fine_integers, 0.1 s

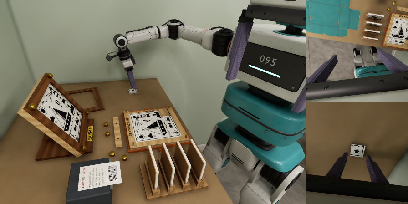R 297 -604 909, -23 6 -97, -26 -97 0, 59. L 358 105 1237, 0 0 -100, 0 -100 0, 128. Base. Camera 708 259 1391, -46 -71 -53, -85 52 5
29744,-60405,90875,-30625,4049,3752,5914,35773,10477,123721,31401,23,12,12800,0,0,0

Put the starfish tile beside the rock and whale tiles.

29813,-60333,90075,-30627,3969,3751,5914,35785,10478,123714,31402,22,11,12800,0,0,-2
